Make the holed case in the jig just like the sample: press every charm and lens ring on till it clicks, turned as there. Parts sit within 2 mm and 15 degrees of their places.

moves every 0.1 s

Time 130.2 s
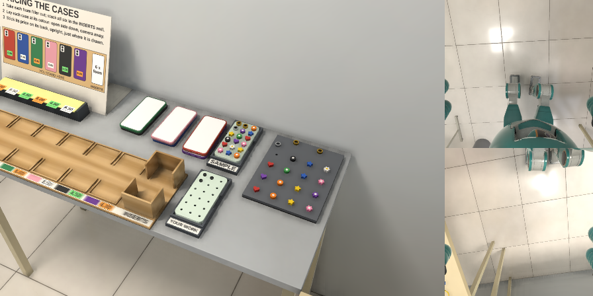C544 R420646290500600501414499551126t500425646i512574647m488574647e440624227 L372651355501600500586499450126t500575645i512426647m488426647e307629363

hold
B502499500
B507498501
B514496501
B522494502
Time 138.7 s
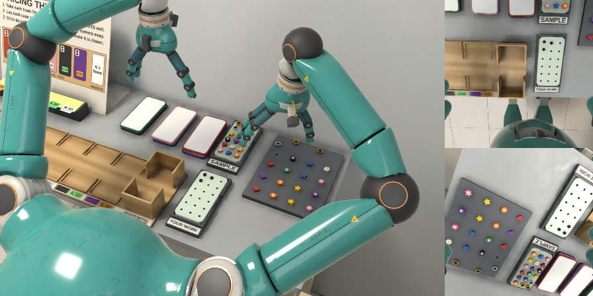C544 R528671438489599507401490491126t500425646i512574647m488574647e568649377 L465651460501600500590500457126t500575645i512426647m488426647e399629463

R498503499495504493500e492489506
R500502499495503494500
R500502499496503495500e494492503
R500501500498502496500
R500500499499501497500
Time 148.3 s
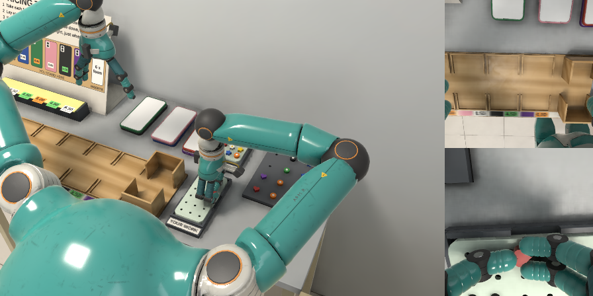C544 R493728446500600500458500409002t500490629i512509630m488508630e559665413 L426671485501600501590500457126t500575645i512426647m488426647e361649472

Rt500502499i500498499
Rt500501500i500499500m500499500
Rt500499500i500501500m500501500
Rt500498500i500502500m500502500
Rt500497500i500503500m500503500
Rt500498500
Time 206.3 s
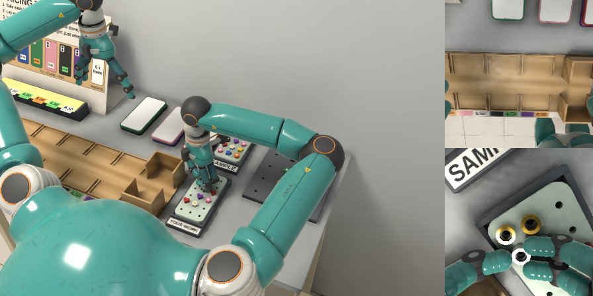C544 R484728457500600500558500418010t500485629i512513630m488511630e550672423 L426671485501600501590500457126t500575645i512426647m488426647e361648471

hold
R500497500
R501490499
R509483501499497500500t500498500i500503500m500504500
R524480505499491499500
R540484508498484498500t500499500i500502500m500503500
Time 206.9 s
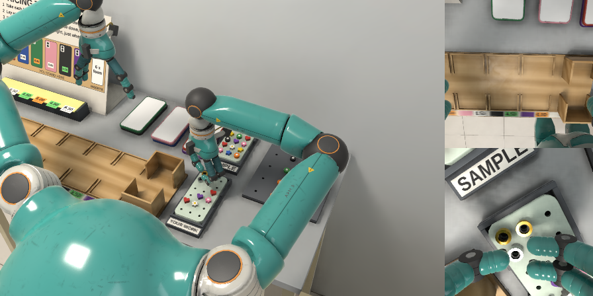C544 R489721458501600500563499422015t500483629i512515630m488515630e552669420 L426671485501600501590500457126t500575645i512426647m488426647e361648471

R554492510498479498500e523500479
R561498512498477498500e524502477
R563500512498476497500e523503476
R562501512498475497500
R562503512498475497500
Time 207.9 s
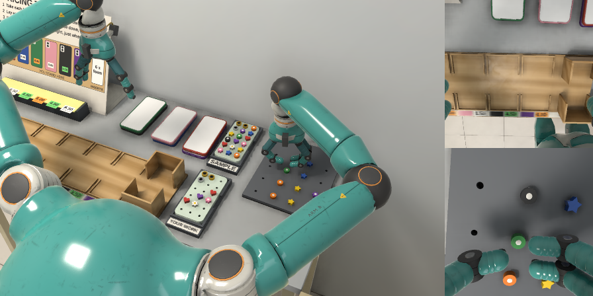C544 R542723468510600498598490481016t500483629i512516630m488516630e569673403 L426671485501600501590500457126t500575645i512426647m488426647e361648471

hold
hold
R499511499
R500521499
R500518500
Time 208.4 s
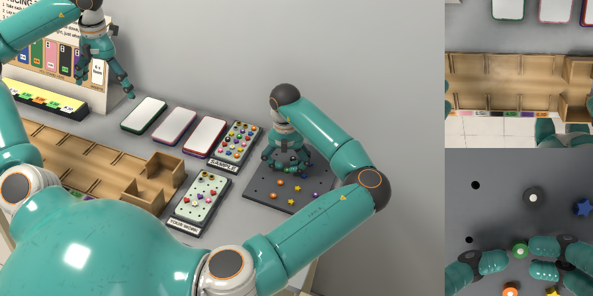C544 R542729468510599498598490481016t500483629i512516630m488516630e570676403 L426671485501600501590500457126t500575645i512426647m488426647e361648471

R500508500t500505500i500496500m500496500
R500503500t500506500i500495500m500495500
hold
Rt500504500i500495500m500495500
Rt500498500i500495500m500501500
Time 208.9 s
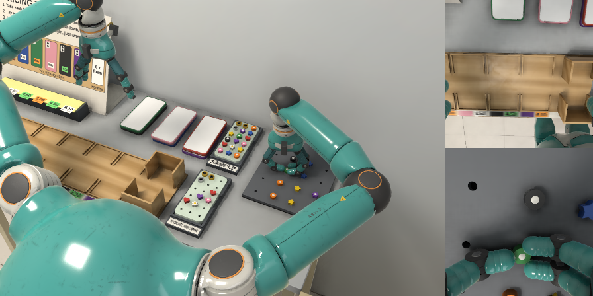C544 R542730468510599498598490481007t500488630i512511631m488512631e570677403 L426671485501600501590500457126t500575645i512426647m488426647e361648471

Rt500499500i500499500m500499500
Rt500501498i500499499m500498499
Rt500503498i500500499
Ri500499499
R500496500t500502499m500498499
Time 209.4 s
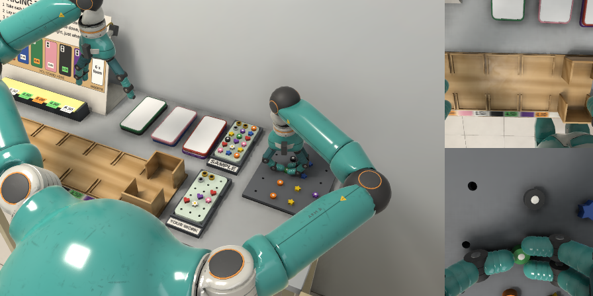C544 R542730468510599498598490481006t500488629i512510631m488511631e570677403 L426671485501600501590500457126t500575645i512426647m488426647e361648471

R499492500i500498499
R498487499
R494482497
R482479493e495487503
R468480489e493487506
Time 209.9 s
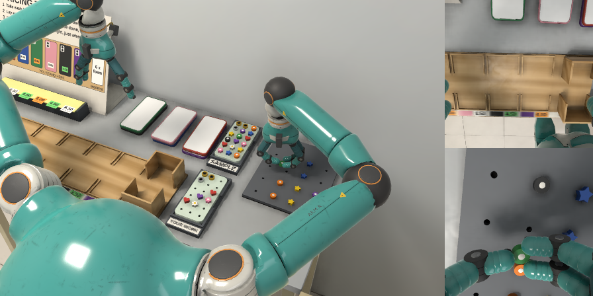C544 R536721465510599498598490481006t500488629i512510630m488511631e569673403 L426671485501600501590500457126t500575645i512426647m488426647e361648471

R454488484500500499500e490490511
R444497480
R441500479500499500500
R441500479
R441500479
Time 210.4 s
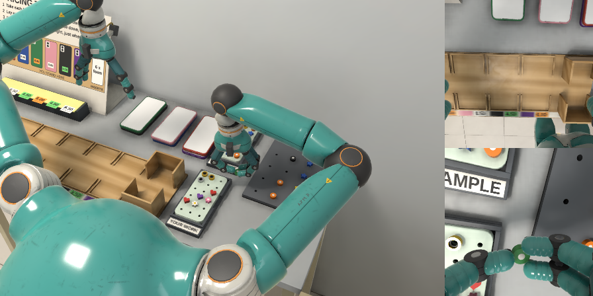C544 R505719454511599499598489482006t500488629i512510631m488511630e561669412 L426671485501600501590500457126t500575645i512426647m488426647e361648471

R443502480m500497499
R454504483499499500500t500501500m500498499e475495521
R467505488e480495515
R483503494
R495501498500500501500
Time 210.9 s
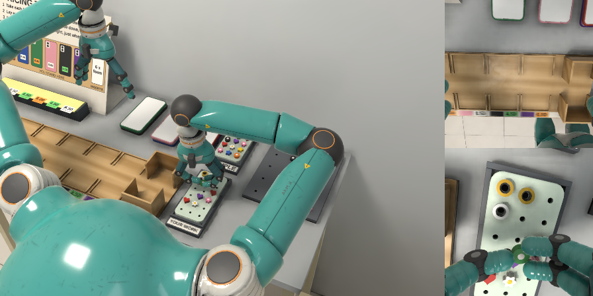C544 R486720448511599498598489483006t500487629i512510630m488511630e549667422 L426671485501600501590500457126t500575645i512426647m488426647e361648471

hold
hold
R500507500
R501514499
R501513499
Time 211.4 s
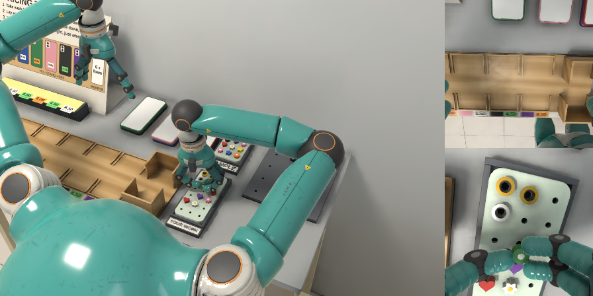C544 R486724447511599498598489483006t500487629i512510630m488511630e549669423 L426671485501600501590500457126t500575645i512426647m488426647e361648471

R501508500
R500506500
R499505500
hold
R500501500
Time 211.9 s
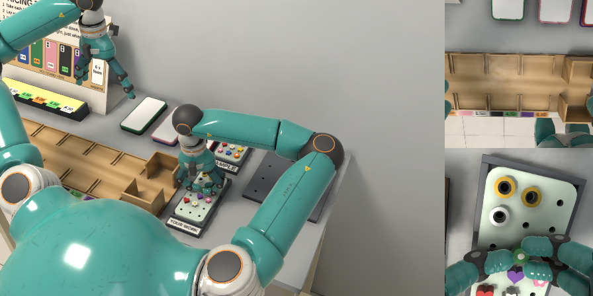C544 R486727447511599498598489483006t500487629i512510630m488511630e550670423 L426671485501600501590500457126t500575645i512426647m488426647e361648471

Rt500502499m500498499
hold
hold
R500502500
R500504500
R500504500
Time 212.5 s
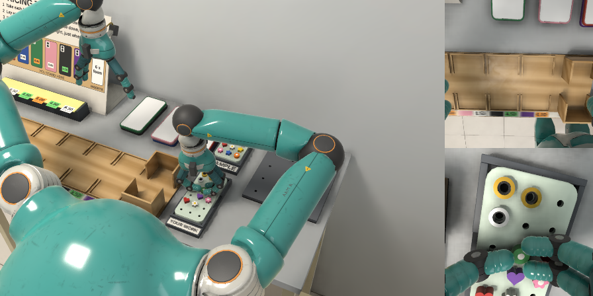C544 R486727447511599498598489483006t500487629i512510630m488510630e550671423 L426671485501600501590500457126t500575645i512426647m488426647e361648471

hold
Rt500503499m500497499
hold
Rt500502499m500498499
Rt500501500i500499500m500499500
Rt500499500i500501500m500501500
Rt500497500i500502500m500502500
Ri500503500m500503500
R500502500
R500500500
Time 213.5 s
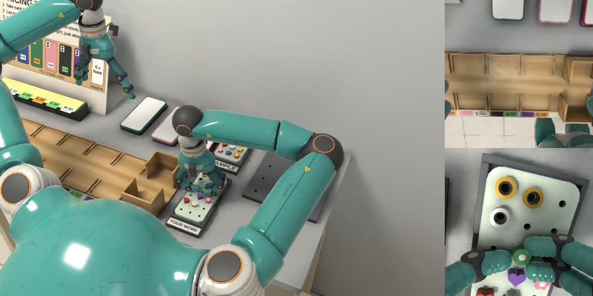C544 R486727447511599498598489483010t500485629i512513630m488512629e550671423 L426671485501600501590500457126t500575645i512426647m488426647e361648471

R501494500
R503487501t500498500i500502500m500503501
R514483505
R527483510500500501500m500502501
R541488515500500502500t500499501i500501501
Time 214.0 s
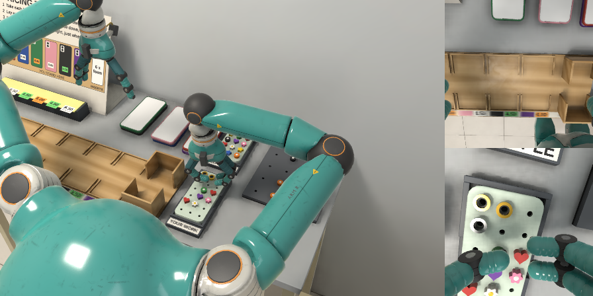C544 R495720451509600498598490483015t500483629i512515630m488515630e554668419 L426671485501600501590500457126t500575645i512426647m488426647e361648471

R549494518500499503500
R552499519501499502500
R553500519501499502500e521503476
R552500519500499502500
R552500519501499502500
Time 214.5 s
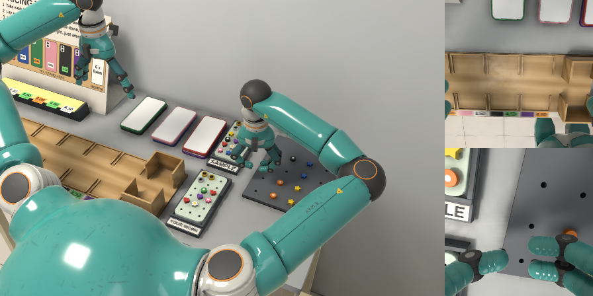C544 R524719461505600499599495485016t500483630i512516631m488515630e567671406 L426671485501600501590500457126t500575645i512426647m488426647e361648471

R553500519501499502500
R552500519500500502500
R552503520500500502500
R551506519501499502500
R542508515
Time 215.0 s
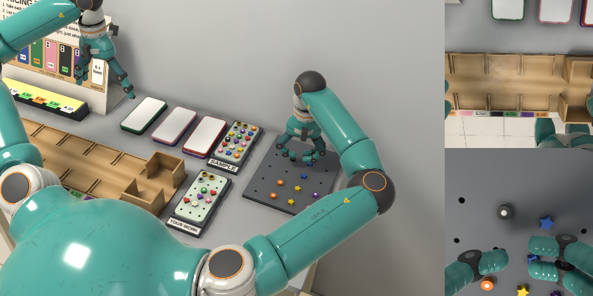C544 R553721471500600499599500486016t500483630i512516631m488515630e571674401 L426671485501600501590500457126t500575645i512426647m488426647e361648471

R529507511
R514505506
hold
hold
hold
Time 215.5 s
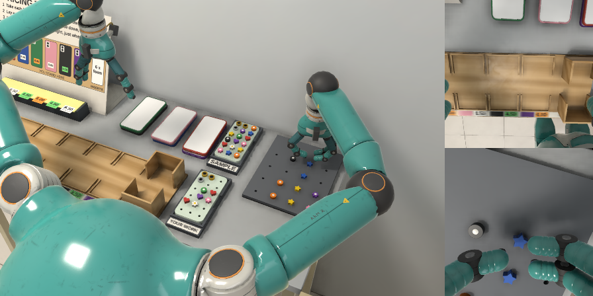C544 R558723473501600500599499486016t500483630i512516631m488515630e571676401 L426671485501600501590500457126t500575645i512426647m488426647e361648471

hold
R500500500500500501500
R500506500
R500517500
R500519500
R500513500
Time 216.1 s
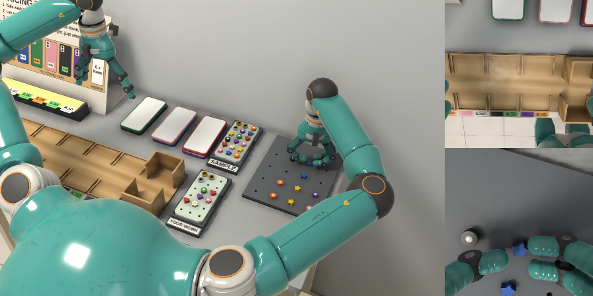C544 R559728473500600500599500486016t500483630i512516631m488515630e572678401 L426671485501600501590500457126t500575645i512426647m488426647e361648471

R500506500t500506500i500495500m500495501
hold
Ri500495500m500495500
Rt500504500i500494500m500494500
Rt500499499m500499499
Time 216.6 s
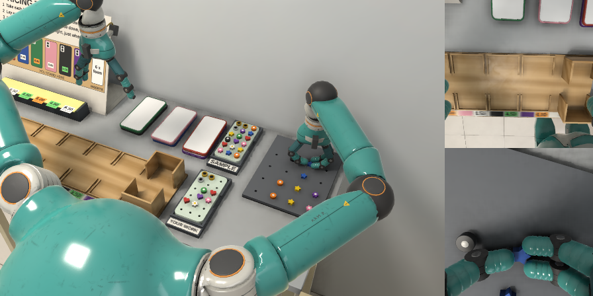C544 R559730473500600500599500486007t500488630i512511631m488511632e572679401 L426671485501600501590500457126t500575645i512426647m488426647e361648471

Rt500500498i500498498m500498498
Rt500503497i500498497m500497497
Rt500503498i500500498m500499499
Rt500502499
hold
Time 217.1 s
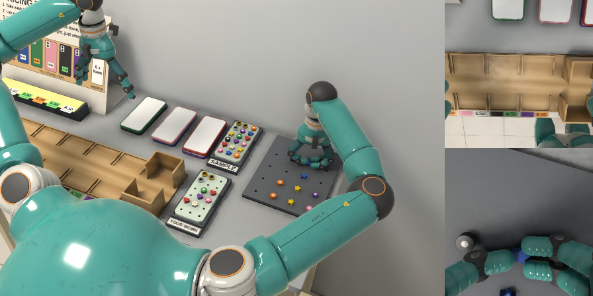C544 R559730473500600500599500486006t500487629i512510630m488511631e572679401 L426671485501600501590500457126t500575645i512426647m488426647e361648471

Rm500498499
hold
R500498500
R500494500i500498499
R499489499
R496484498e499489499
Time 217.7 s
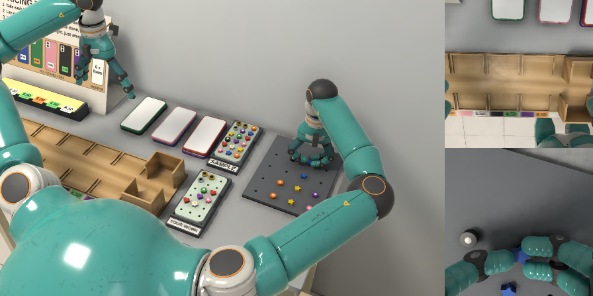C544 R558728473500600500599500486007t500487629i512510630m488511631e572678401 L426671485501600501590500457126t500575645i512426647m488426647e361648471

R488480496
R477480492
R464484487500499500500
R454492482
R447497480
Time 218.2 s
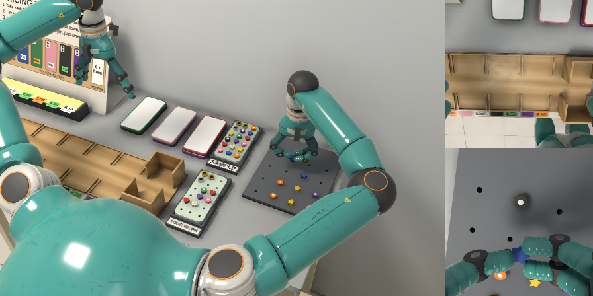C544 R543719468500600500599500487006t500487629i512510630m488511631e571673400 L426671485501600501590500457126t500575645i512426647m488426647e361648471

R445499480t500502500m500497499
R446500481500499500500i500497499
R445501480e489494514
R445501480t500503499
R445502480
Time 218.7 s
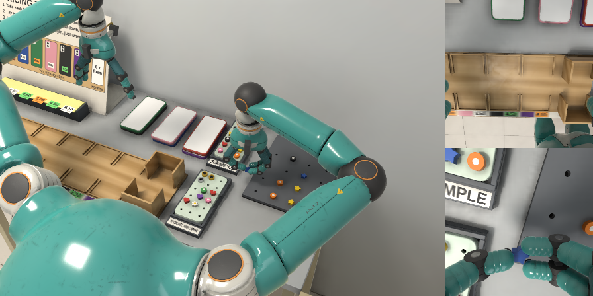C544 R512719457500600501599500488006t500487629i512510631m488510631e566671407 L426671485501600501590500457126t500575645i512426647m488426647e361648471

R452503483
R464504487t500502499
R477503492
R491501497
R498500499
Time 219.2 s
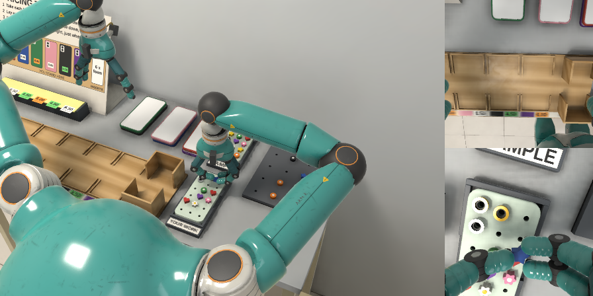C544 R494720451500600500599500488006t500488629i512510631m488510631e559670415 L426671485501600501590500457126t500575645i512426647m488426647e361648471

hold
hold
R501508500
R501515500
R500513500
R500508501
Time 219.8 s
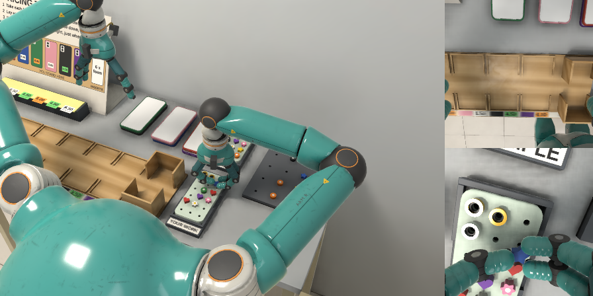C544 R495724450500600500599500487006t500488629i512510631m488510631e560673415 L426671485501600501590500457126t500575645i512426647m488426647e361648471

R500506500
R500505500
R500503500
hold
hold
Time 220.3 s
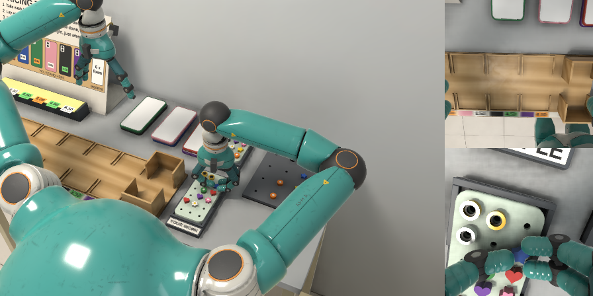C544 R495727451500600500599500488006t500488629i512510631m488511631e560674415 L426671485501600501590500457126t500575645i512426647m488426647e361648471

hold
R499502500
R499504500t500501500
hold
Rt500502499i500497498
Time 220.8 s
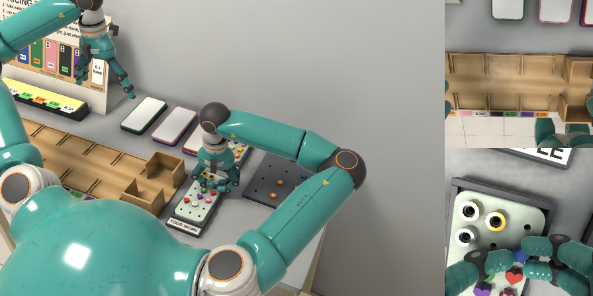C544 R495727451500600500599500488006t500487630i512510631m488511631e560674415 L426671485501600501590500457126t500575645i512426647m488426647e361648471

hold
Rt500503499m500496498
Rt500502500i500497499m500497499
Rt500501500i500499500m500499500
Rt500499500i500501500m500501500
Rt500497500i500502500m500502500
R500502500i500502500m500502500
Ri500502500m500502500
R500499500
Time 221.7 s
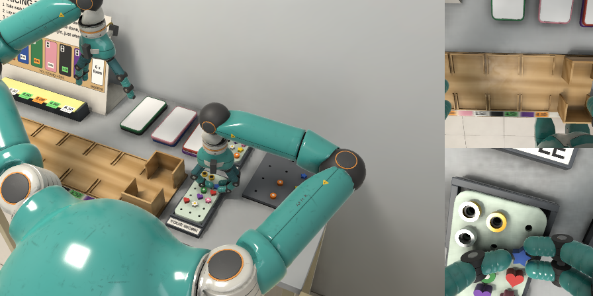C544 R495728451500600500599500488011t500485630i512513631m488513631e560674415 L426671485501600501590500457126t500575645i512426647m488426647e361648471

R501493500
R503486501500499500500t500498500i500503500m500503500
R516481502500495500500
R531481504500490500500e514490481
R546489506500486500500
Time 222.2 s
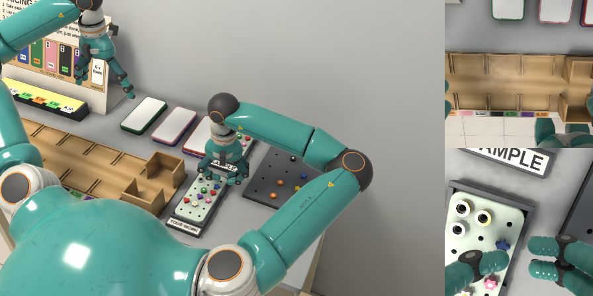C544 R502720452500600500600500496016t500483629i512515631m488516631e563671410 L426671485501600501590500457126t500575645i512426647m488426647e361648471

R556496507500482500500
R560500508499481500500
R558502508500482499500
R547507506500485499500
R533512504500489500500
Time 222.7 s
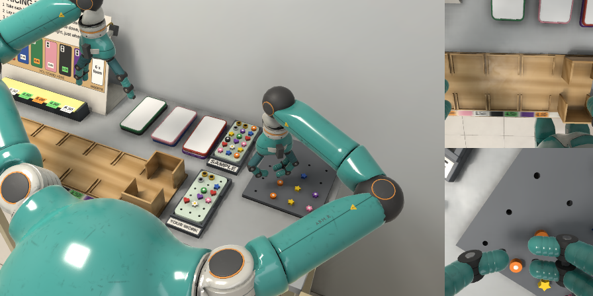C544 R532721455500600500596500527016t500483629i512516631m488516631e574674395 L426671485501600501590500457126t500575645i512426647m488426647e361648471

R518509503500494500500
hold
hold
hold
hold
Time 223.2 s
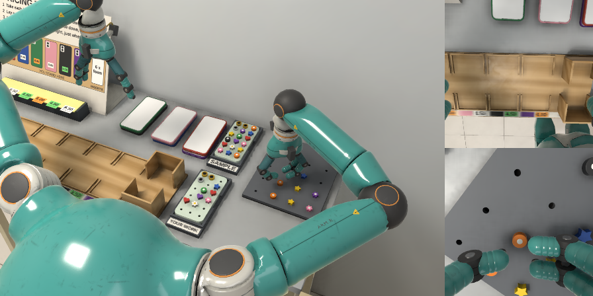C544 R537723456500600500595500532016t500483629i512516631m488516631e575676393 L426671485501600501590500457126t500575645i512426647m488426647e361648471

hold
R499511500
R499521500
R500518501
R500509501t500505500i500496500m500495500e500499500
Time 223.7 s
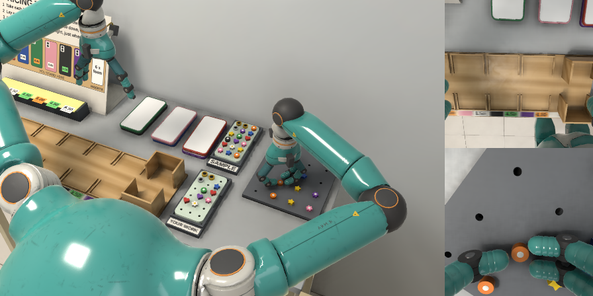C544 R537730456500600500595500533016t500483629i512516631m488516631e576678393 L426671485501600501590500457126t500575645i512426647m488426647e361648471

Rt500506500i500495500e500496499
Ri500495500m500495500
Rt500504500i500495500m500495500
Rt500498500i500495500m500499499
Rt500499500i500499500m500499499
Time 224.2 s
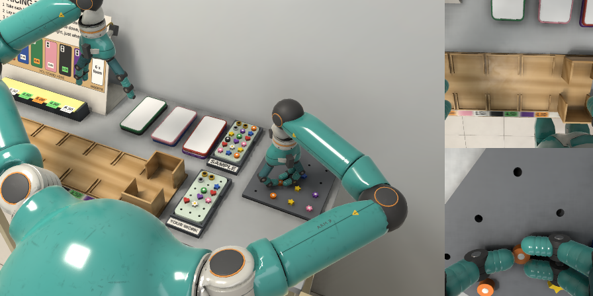C544 R537730456500600500595500532007t500487630i512510631m488512631e576677393 L426671485501600501590500457126t500575645i512426647m488426647e361648471

Rt500502498i500499499m500497498
hold
Rm500498499
R500497500i500498499m500498499
R500492500
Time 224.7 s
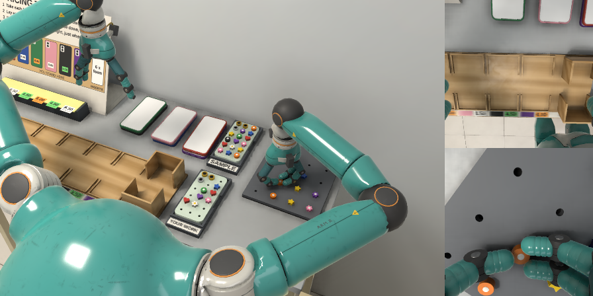C544 R536729456500600500595500532007t500487629i512510631m488511631e576677393 L426671485501600501590500457126t500575645i512426647m488426647e361648471

R499486500
R495482499
R483479500
R470480500500499499500t500503499
R457488500m500497499
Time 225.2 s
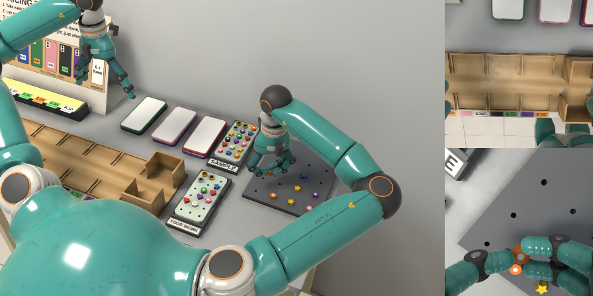C544 R527719456500600500594500533006t500488629i512510631m488511631e573673397 L426671485501600501590500457126t500575645i512426647m488426647e361648471

R449496500
R445500499500499500500i500498498
R446501499i500497498
R457503500
R469505500e483498518
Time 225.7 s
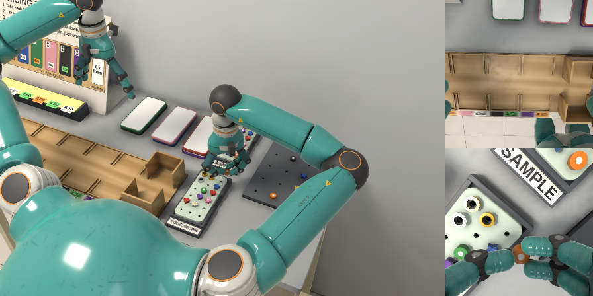C544 R500719456501600500594499534006t500488629i512510631m488511631e561673414 L426671485501600501590500457126t500575645i512426647m488426647e361648471

R484504500
hold
R500500500
hold
R500501500
R501508500
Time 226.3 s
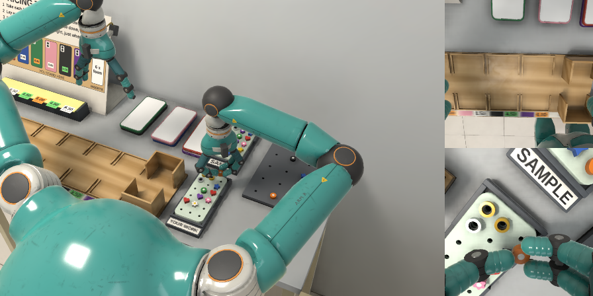C544 R497720456500600500594500534006t500488629i512510631m488511631e558672416 L426671485501600501590500457126t500575645i512426647m488426647e361648471

R501514500
R501513500
R500508500
R500506500
R500505500
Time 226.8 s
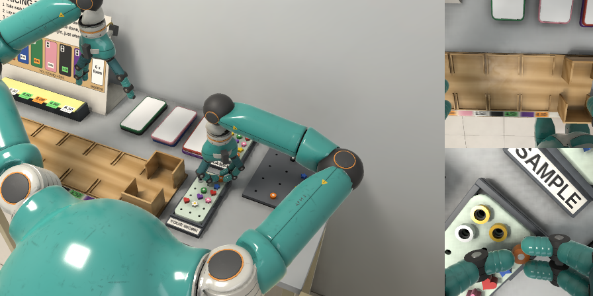C544 R497726456500600500594500534006t500488629i512510631m488511631e559675416 L426671485501600501590500457126t500575645i512426647m488426647e361648471

R500503500
hold
hold
R500502500
R500504500
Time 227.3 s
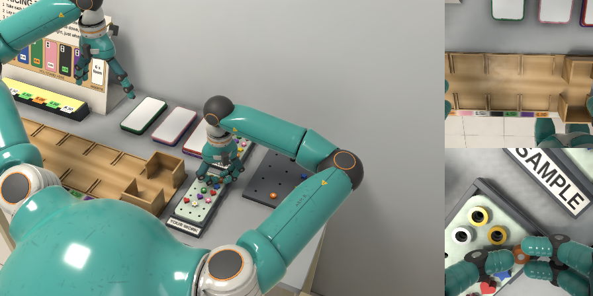C544 R497727456500600500594500534006t500488629i512510631m488511631e559676416 L426671485501600501590500457126t500575645i512426647m488426647e361648471

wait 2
Rt500502499i500498499m500498499
Rt500501500i500499500m500499500
Rt500499500i500501500m500501500
Rt500498500i500502500m500502500
Rt500497500i500503500m500503500
Rt500498500
